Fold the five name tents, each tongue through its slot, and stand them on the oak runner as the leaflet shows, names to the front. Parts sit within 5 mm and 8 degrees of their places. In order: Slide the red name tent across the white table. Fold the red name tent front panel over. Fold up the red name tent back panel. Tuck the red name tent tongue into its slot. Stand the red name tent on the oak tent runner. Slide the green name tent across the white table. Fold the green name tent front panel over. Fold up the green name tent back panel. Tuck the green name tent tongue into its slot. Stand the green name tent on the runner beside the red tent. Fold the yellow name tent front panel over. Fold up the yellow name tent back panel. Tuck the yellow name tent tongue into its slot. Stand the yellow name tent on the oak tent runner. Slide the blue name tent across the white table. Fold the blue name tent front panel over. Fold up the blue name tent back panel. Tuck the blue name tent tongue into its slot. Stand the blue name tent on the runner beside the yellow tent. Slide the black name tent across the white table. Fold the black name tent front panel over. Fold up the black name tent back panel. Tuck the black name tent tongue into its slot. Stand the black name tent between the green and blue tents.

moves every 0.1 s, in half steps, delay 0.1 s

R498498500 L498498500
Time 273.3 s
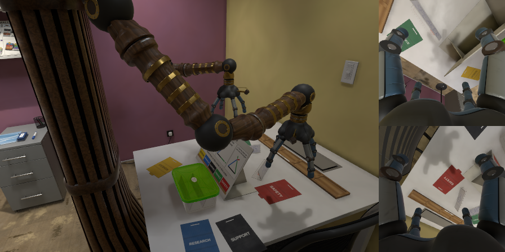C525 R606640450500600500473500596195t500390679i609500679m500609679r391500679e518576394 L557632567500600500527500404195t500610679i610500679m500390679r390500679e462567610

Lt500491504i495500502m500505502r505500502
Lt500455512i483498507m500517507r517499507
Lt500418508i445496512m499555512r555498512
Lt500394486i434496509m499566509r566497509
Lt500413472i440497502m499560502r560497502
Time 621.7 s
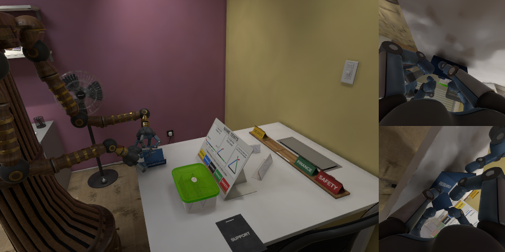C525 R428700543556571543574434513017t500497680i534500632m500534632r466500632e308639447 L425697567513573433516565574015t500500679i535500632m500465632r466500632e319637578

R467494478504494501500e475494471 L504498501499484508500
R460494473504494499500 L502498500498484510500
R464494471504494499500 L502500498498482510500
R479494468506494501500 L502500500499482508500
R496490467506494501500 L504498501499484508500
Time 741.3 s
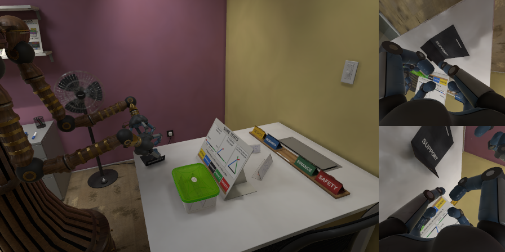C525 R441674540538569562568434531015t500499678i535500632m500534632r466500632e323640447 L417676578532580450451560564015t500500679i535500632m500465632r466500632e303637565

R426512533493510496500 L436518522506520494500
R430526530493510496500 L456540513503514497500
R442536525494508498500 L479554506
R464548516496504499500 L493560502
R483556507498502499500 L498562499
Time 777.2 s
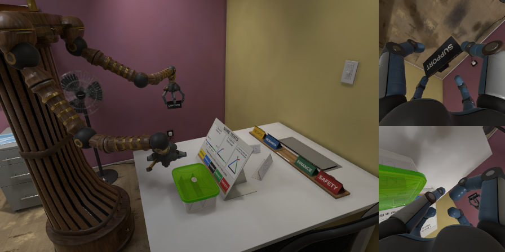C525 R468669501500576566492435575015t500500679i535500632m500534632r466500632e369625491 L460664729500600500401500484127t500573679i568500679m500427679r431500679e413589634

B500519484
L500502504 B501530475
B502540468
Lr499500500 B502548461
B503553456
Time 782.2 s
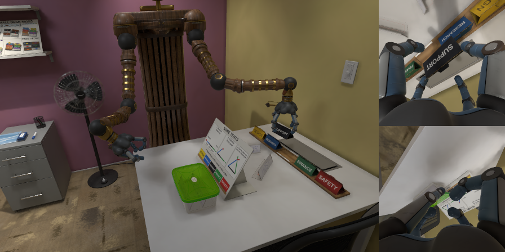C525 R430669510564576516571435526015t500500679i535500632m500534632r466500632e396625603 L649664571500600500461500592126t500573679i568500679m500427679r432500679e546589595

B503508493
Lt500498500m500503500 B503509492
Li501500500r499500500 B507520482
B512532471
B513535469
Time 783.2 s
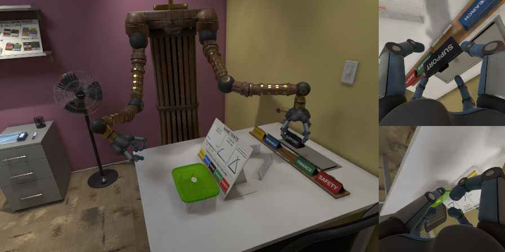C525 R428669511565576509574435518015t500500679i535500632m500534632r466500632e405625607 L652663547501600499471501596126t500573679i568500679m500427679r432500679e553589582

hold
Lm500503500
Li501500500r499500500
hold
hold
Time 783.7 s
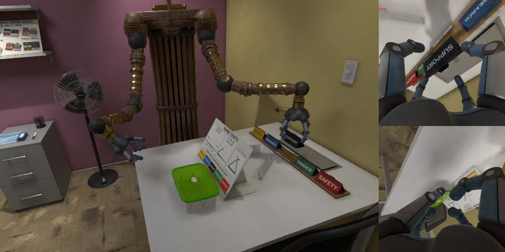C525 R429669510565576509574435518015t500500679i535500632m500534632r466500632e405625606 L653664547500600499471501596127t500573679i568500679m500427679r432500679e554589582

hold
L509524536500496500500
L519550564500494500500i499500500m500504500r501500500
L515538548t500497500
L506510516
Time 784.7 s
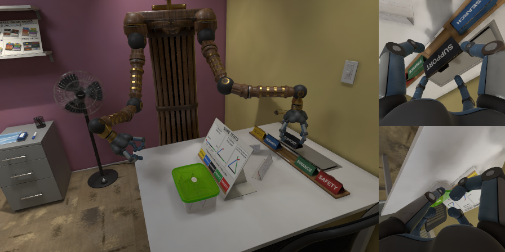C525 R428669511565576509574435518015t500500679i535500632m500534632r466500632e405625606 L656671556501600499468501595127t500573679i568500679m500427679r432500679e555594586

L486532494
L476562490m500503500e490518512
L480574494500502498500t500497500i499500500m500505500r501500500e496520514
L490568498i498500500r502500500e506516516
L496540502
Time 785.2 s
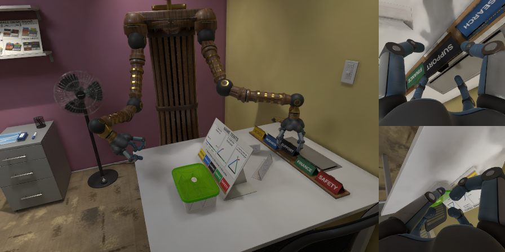C525 R428669510565576509574435518015t500500679i535500632m500534632r466500632e405625606 L652686554501600500469500595126t500573679i568500679m500427679r432500679e554598589

Li499500500m500504500r501500500
Lt500498500i501500500m500503500r499500500
L498496502
hold
Li501500500m500502500r499500500
L500498502
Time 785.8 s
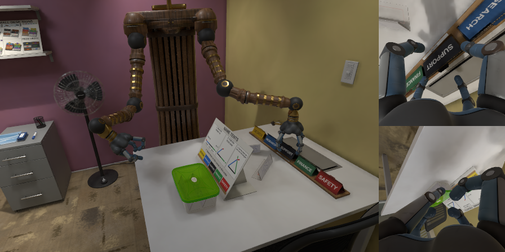C525 R428669511565576509574435518015t500500679i535500632m500534632r466500632e405625606 L652688554501600500469501595127t500573679i568500679m500427679r432500679e554598589

Li501500500r499500500
L500496502m500503500
Li499500500m500504500r501500500
Lt500497500m500505500
hold
L498502500500498500500m500504500
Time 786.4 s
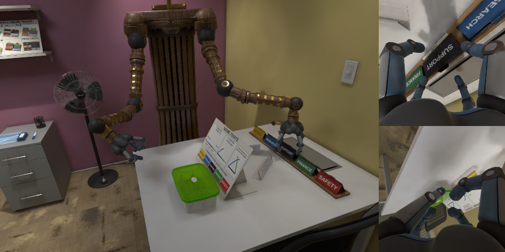C525 R428669511565576509574435518015t500500679i535500632m500534632r466500632e405625606 L652688554501600500469501595126t500573679i568500679m500427679r432500679e555598589

L498510500
L498516502498498500500t500498500i501500500m500503500r499500500
L498516504
L498512502m500502500
hold
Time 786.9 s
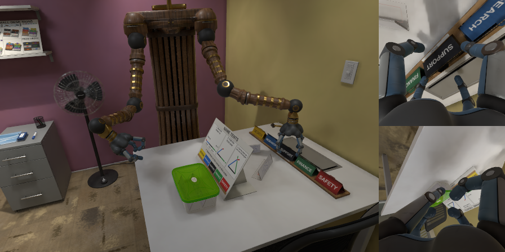C525 R428669511565576509574435518015t500500679i535500632m500534632r466500632e405625606 L652692554501600499468501595126t500573679i568500679m500427679r432500679e555599591

Lm500503500
Lt500497500i499500500m500504500r501500500
Lm500505500
Lt500499500m500502500
Lt500501500i501500500m500499500r499500500
hold
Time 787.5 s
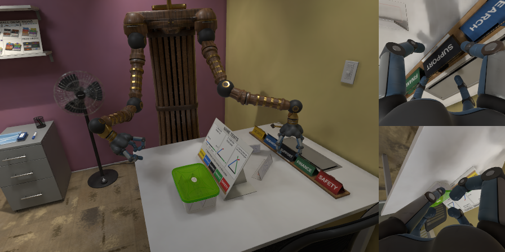C525 R428669511565576509574435518015t500500679i535500632m500534632r466500632e405625606 L652692554501600499468502595127t500574679i568500679m500427679r432500679e555599591

Lt500502500i503500500m500498500r497500500
Lt500503500i503500500m500498500r497500500
Lt500503500i504500500m500497500r496500500
Lt500501500
Lt500499500
Li502500500r498500500
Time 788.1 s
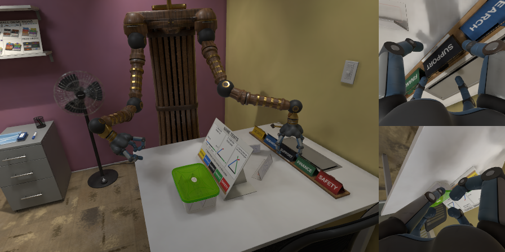C525 R428669511565576509574435518015t500500679i535500632m500534632r466500632e405625606 L652692554501600499468502595133t500576679i573500679m500423679r427500679e555599591

Li502500500r498500500
L500490502i502500500r498500500
L500478502i502500500r498500500
L498464502i502500500m500501500
L498450502
L498436502e492480480
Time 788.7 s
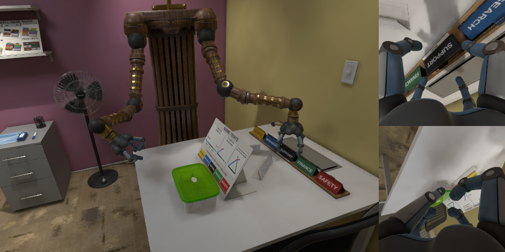C525 R428669511565576509574435518015t500500679i535500632m500534632r466500632e405625606 L652687554501600499468502595133t500576679i575500679m500424679r425500679e554598589

L498422502e492474476
L500414502e494474478
L500412502e496472478
L498432502e500476482
L498468502
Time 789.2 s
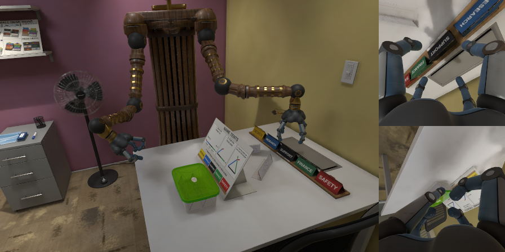C525 R428669511565576509574435518015t500500679i535500632m500534632r466500632e405625606 L652665554502600498468502595132t500576679i576500679m500424679r425500679e550592583

L500494502
hold
hold
hold
hold
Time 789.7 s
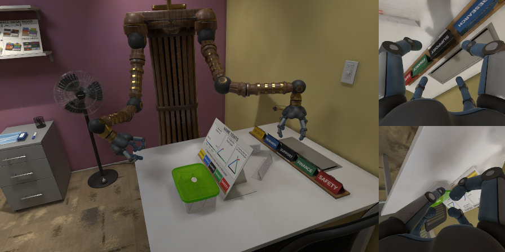C525 R428669511565576509574435518015t500500679i535500632m500534632r466500632e405625606 L652664554501600499468502595132t500576679i576500679m500424679r425500679e551592583

hold
hold
hold
hold
hold
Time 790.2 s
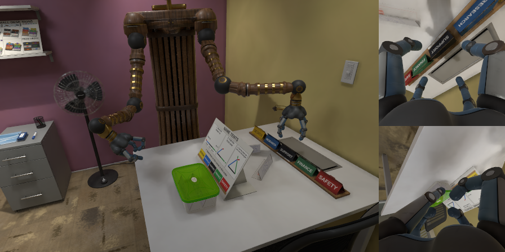C525 R428669511565576509574435518015t500500679i535500632m500534632r466500632e405625606 L652664554501600499468502595132t500576679i576500679m500424679r425500679e551592583

hold
hold
hold
hold
hold
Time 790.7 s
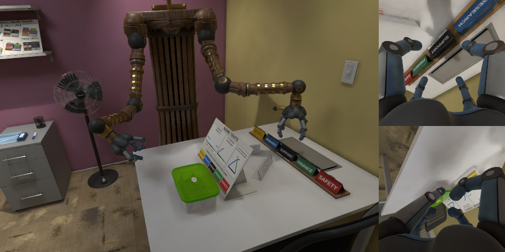C525 R428669511565576509574435518015t500500679i535500632m500534632r466500632e405625606 L652664554501600499468502595132t500576679i576500679m500424679r425500679e551592583

done
